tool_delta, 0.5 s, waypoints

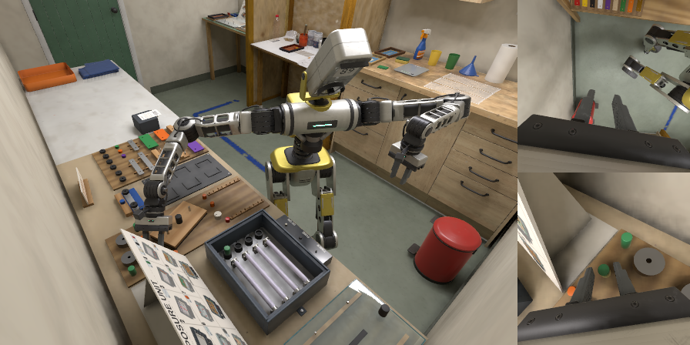R -346 841 595, -1 74 -67, -100 0 2, 35. L 512 686 810, 0 100 0, -52 0 85, 32. Base. Camera 888, 1 64 77, 100 -1 0

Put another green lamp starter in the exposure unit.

R497500507499500501489 L500500500 B500500500
